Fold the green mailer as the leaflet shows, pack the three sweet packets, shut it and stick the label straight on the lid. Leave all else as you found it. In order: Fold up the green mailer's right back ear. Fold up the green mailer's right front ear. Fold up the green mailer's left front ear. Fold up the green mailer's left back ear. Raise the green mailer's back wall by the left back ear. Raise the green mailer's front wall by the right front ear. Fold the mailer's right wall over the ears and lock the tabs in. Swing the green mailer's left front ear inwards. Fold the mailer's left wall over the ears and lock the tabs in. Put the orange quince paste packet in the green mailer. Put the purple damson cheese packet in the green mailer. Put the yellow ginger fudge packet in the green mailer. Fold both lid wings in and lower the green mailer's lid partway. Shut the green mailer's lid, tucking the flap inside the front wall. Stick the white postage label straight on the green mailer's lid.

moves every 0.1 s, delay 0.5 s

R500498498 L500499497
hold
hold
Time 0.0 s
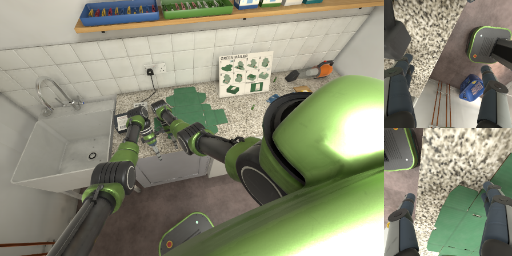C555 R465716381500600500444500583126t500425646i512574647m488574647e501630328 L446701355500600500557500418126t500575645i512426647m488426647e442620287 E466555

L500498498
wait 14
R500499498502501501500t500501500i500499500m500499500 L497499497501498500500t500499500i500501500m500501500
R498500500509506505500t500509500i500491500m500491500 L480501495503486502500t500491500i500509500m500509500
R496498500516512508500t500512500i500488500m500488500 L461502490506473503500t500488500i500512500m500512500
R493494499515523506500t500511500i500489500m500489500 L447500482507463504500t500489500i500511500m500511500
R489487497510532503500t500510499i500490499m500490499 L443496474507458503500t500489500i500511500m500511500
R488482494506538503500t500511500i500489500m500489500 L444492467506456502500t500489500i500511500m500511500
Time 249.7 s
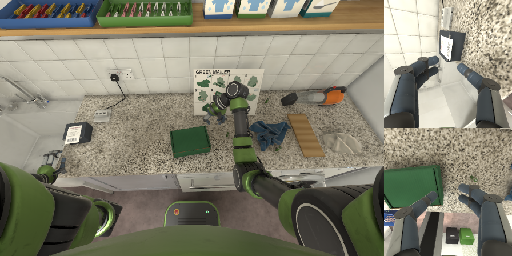C560 R530680365500600502598500519041t500470646i512528647m488528646e553648285 L333691320484541590507591460035t500527646i512475646m488474647e424654252 E500560

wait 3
R501500499 L499510510505500501500t500496500i500503501m500504500
L496521520509500502500t500495500i500504501m500505500
L495530529513501502500t500499500i500500501m500501500
L494531532513500503500t500494499i500504499m500505499
L493528536512500502500t500499500i500502500m500501500
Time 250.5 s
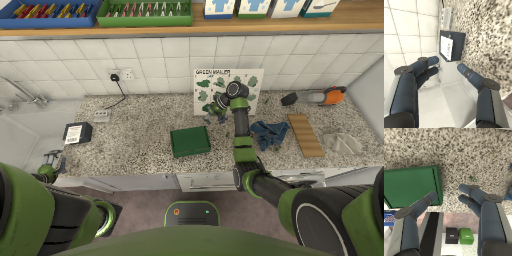C560 R530680365500600502598500519041t500470646i512528647m488528646e553648285 L333691320484541590507591460035t500527646i512475646m488474647e424654253 E500560

L494523538510500502500
L494513536i500501500
L496506531
L497501523
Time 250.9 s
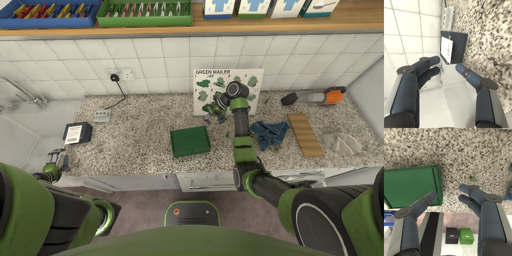C560 R530680365500600502598500519041t500470646i512528647m488528646e553648285 L332696325484534593506594467028t500523646i512477647m488478647e422653254 E500560

L498499516
L499499509
hold
hold
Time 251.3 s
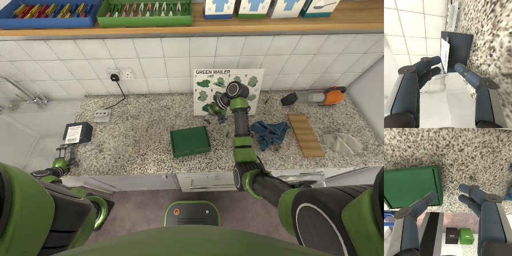C560 R530680365500600502598500519041t500470646i512528647m488528646e553648285 L330704338484522596504598479026t500522646i512479647m488479647e416651258 E500560

hold
Lt500496500i500504500m500504500
Lt500495500i500505500m500505500
Lt500495500i500505500m500505500
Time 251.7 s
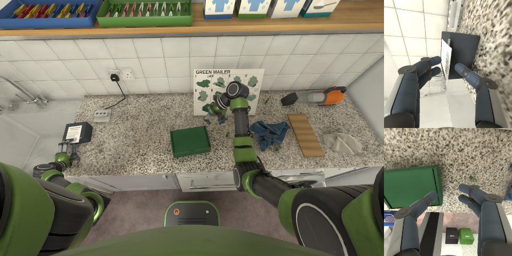C560 R530680365500600502598500519041t500470646i512528647m488528646e553648285 L329704344484521596504598479026t500522646i512479647m488479647e413649260 E500560

Lt500495500i500505500m500505500
Lt500495500i500505500m500505500
Lt500495500i500505500m500505500
Lt500495500i500505500m500505500
Lt500495500i500505500m500505500
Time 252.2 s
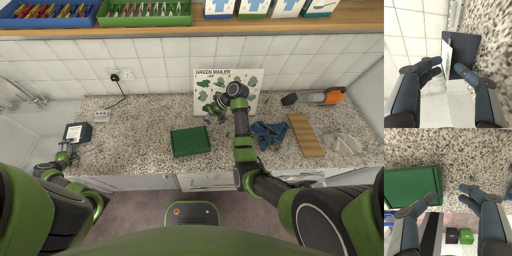C560 R530680365500600502598500519041t500470646i512528647m488528646e553648285 L329705345484521596504598479020t500519646i512482647m488481647e412649261 E500560

Lt500495500i500506500m500505500
Lt500495500i500506500m500506500
L501498499t500499499i500501499m500501499
L501495499t500495498i500504498m500503498
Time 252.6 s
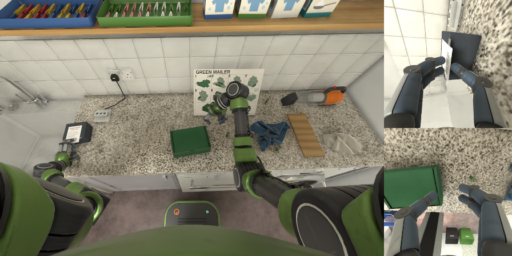C560 R530680365500600502598500519041t500470646i512528647m488528646e553648285 L329705345484521596504598479009t500514646i512487647m488487647e412649261 E500560

L501489499t500491496i500506497m500506497
L502477497t500489495i500508496m500508497
L502463494498500500500t500491495
L503448490496500499500t500491495i500509496
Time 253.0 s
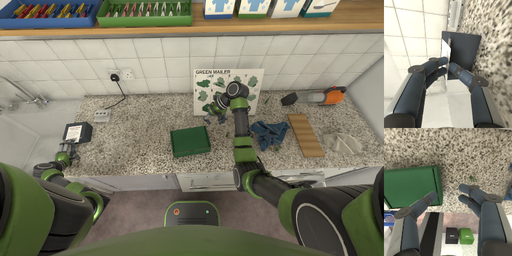C560 R530680365500600502598500519041t500470646i512528647m488528646e553648285 L329705345484521596504598479000t500508646i512492647m488492647e412649261 E500560

L503440488494500499500t500491496m500508497
L503454490i500508497
L502473494497500500500
hold
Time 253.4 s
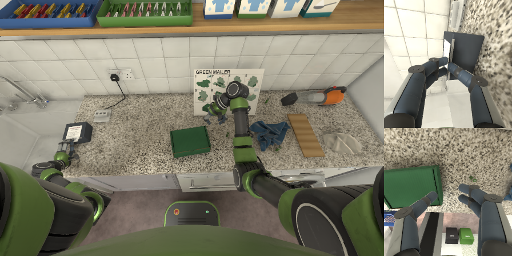C560 R530680365500600502598500519041t500470646i512528647m488528646e553648285 L329702345484521596504598479000t500506645i512493646m488493646e413650260 E500560

hold
hold
hold
Rt500505500i500494499m500495500 L525498502500500500500
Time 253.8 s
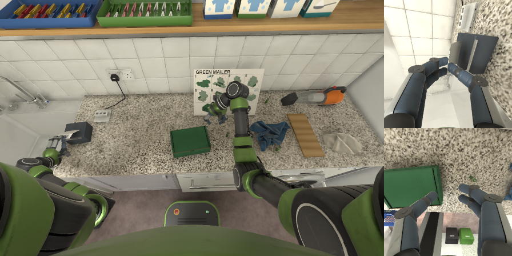C560 R530680365500600502598500519041t500470646i512528647m488528646e553648285 L329685342484527595505596474000t500506645i512494646m488493646e417651259 E500560

L549498506499500500500
Rt500505500i500494500 L569499509498500499500
Ri500498500m500499500 L575498511498500500500
Rt500509497i500494498m500494498 L577498511498500500500
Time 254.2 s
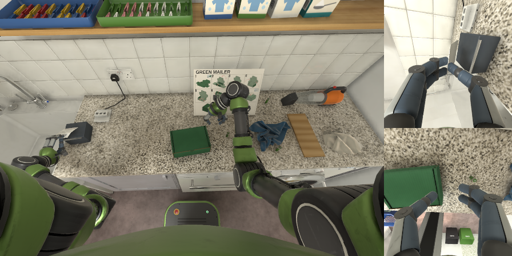C560 R530680365500600502598500519041t500470646i512528647m488528646e553648285 L329683341484528595505596472000t500506645i512494646m488493646e417651258 E500560

Rt500503499i500498499m500498499 L576498510498500500500
Rt500507498i500494499m500494499 L576498509498500499500
Rt500499501i500501501m500501501 L576499509498500499500
Rt500504500i500497500m500498500 L576499508
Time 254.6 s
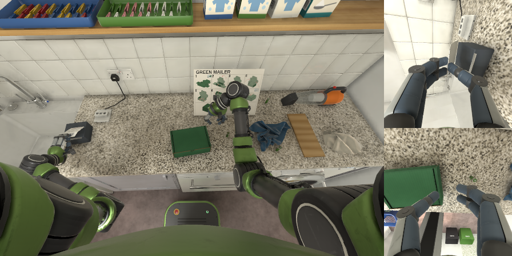C560 R530680365500600502598500519031t500475646i512523646m488524646e553648285 L341683343484529594505596471000t500506645i512494646m488493646e427654256 E500560

Rt500496502i500503501m500502501 L576499507499500500500
L576498506499500500500
R499499500t500496501 L577499505
R493498507 L576499503
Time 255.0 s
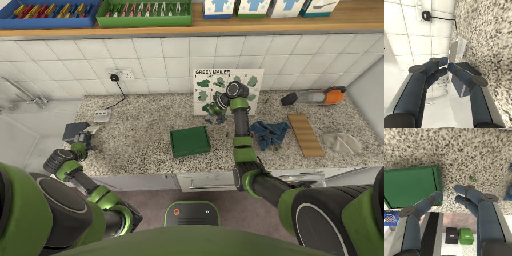C560 R530680365500600502598500519022t500480644i512519645m488520645e552648285 L365683347483532593505595468000t500506645i512494646m488493646e442656248 E500560

R485497514 L576500501
R477497517 L576500499
R471499515 L576499498
R468501509 L576500496502501499500
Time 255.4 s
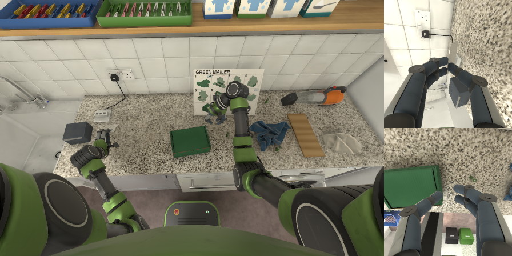C560 R530680365500600502598500519023t500480645i512520646m488520646e552648285 L390683350482534592506594466000t500506645i512494646m488493646e452655237 E500560

R466503503 L576500495503501500500
R466504497 L576500494
R465504495 L576500493503501500500
R466505493 L576500492503501500500
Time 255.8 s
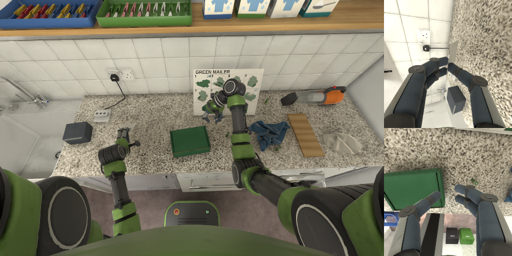C560 R526680369500600501598500519026t500478646i512521647m488521646e551646289 L415683351482535592506594466000t500506645i512494646m488493646e452653224 E500560

R467505493 L577500491503501500500
R477504495 L577500490503501500500
L577500490503501500500
L577501490503500500500
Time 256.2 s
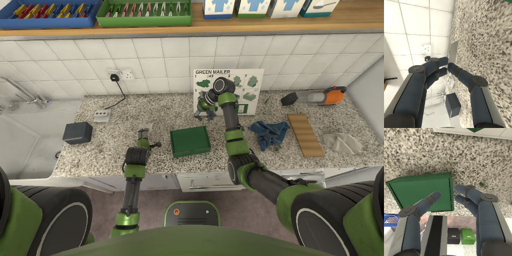C560 R515680371500600501598499519026t500478646i512521647m488521646e547645291 L440683350482533593506594468000t500506645i512494646m488493646e442652218 E500560

L577500490503500500500
L577500489503500500500
L572502490503501500500
R500499498 L552511494501501500500
